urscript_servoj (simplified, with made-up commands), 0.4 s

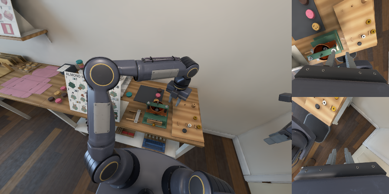R joints 4 -15 -14 98 -23 89 -59, 272 -409 281, 0 0 -100, 64 -77 0, 26. L joints -25 39 28 79 -30 84 33, 414 -55 212, -2 1 -100, -42 -91 0, 33. Torso joints 497. Base. Camera 47 18 657, 63 16 -76, 24 -97 0
right: servoj([0.0655, -0.2544, -0.2441, 1.7150, -0.3946, 1.5620, -1.0229])
right: rq_move(194)
left: servoj([-0.4367, 0.6852, 0.4817, 1.3846, -0.5158, 1.4657, 0.5758])
left: rq_move(178)
set_torso([0.497])
set_base([0.000, 0.000, 0.0000])

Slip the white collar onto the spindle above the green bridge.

right: servoj([0.0658, -0.2551, -0.2449, 1.7167, -0.3945, 1.5605, -1.0235])
left: servoj([-0.4836, 0.8952, 0.5789, 1.3554, -0.6608, 1.3807, 0.1935])
set_base([0.000, 0.000, 0.0001])
